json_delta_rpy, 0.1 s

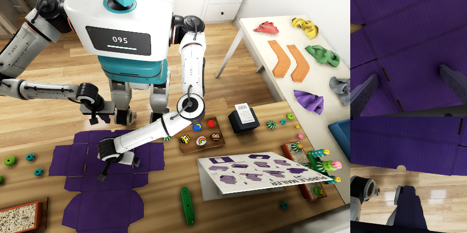R 296 -110 39, 0 0 -100, 9 -100 0, 0. L 489 -2 15, 1 0 -100, -12 -99 0, 128. Base. Camera 589 163 819, -41 8 -91, -5 99 11

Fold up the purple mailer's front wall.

{}
